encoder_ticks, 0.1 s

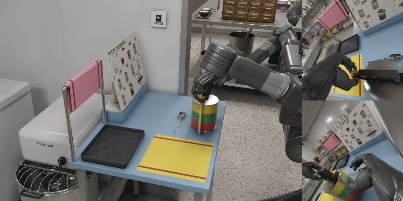R joints 15 93 -48 132 -110 -18 -100, 363 -199 988, 13 97 -21, 99 -13 0, 40, tips 15 20 124, 24 75 125, 6 74 125, -10 41 66, -21 39 59. L joints 118 16 -102 120 78 -96 126, 394 31 1016, 0 0 -100, -91 -42 0, 20, tips 15 -27 124, 24 -63 126, 6 -61 125, -10 -40 61, -21 -39 55. Torso joints 279. Base. Camera 234 1314 1642, 26 -85 -45, -96 -29 0
2219,3108,1507,3547,800,1840,907,40,15,20,124,24,75,125,6,74,125,-10,41,66,-21,39,59,3386,2233,883,3413,2938,959,3480,20,15,-27,124,24,-63,126,6,-61,125,-10,-40,61,-21,-39,55,279,0,0,2048

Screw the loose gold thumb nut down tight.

2220,3109,1507,3548,801,1840,907,40,15,20,124,24,75,125,6,74,125,-10,41,65,-21,39,59,3383,2323,884,3479,2851,1098,3241,5,16,-41,121,23,-56,124,6,-55,123,-10,-40,59,-21,-40,53,278,0,0,2048
